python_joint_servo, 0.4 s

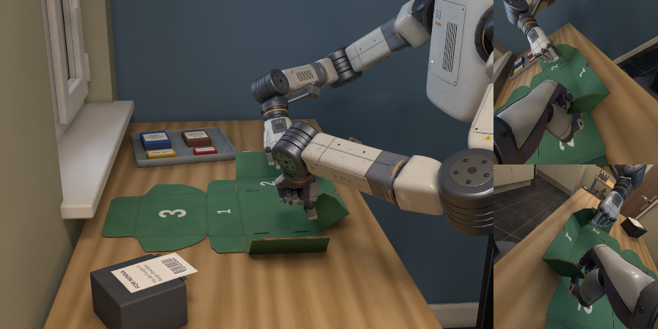R joints 42 45 -58 105 90 -69 -41, 417 -112 38, -17 3 -98, 3 100 3, 0, tips 18 36 105, 20 51 106, 6 45 63, -10 42 56, -22 42 51. L joints 43 47 -60 105 92 -67 -42, 416 120 37, -17 -3 -98, -3 100 -3, 0, tips 19 -36 105, 20 -50 106, 6 -46 63, -10 -42 56, -22 -42 51. Torso joints 741. Base. Camera 620 1270 579, -6 -94 -35, -100 7 0
right.servo_j([0.726, 0.791, -1.010, 1.829, 1.578, -1.198, -0.724])
right.gripper.move(0.000)
right.move_thumb(0.018, 0.036, 0.105)
right.move_index(0.020, 0.051, 0.106)
right.move_middle(0.006, 0.045, 0.063)
right.move_ring(-0.010, 0.042, 0.056)
right.move_little(-0.022, 0.042, 0.051)
left.servo_j([0.744, 0.823, -1.042, 1.835, 1.606, -1.172, -0.741])
left.gripper.move(0.000)
left.move_thumb(0.019, -0.036, 0.105)
left.move_index(0.020, -0.050, 0.106)
left.move_middle(0.006, -0.046, 0.063)
left.move_ring(-0.010, -0.042, 0.056)
left.move_little(-0.022, -0.042, 0.051)
torso.move(0.741)
base.move(0.000, 0.000, 0.000)

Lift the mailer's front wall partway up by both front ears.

right.servo_j([0.761, 0.669, -1.042, 1.553, 1.705, -1.347, -0.768])
right.move_thumb(0.021, 0.056, 0.094)
right.move_index(0.023, 0.034, 0.094)
right.move_ring(-0.011, 0.043, 0.056)
left.servo_j([0.779, 0.689, -1.072, 1.546, 1.742, -1.334, -0.798])
left.move_thumb(0.021, -0.056, 0.093)
left.move_index(0.023, -0.033, 0.094)
left.move_ring(-0.011, -0.043, 0.056)
torso.move(0.740)
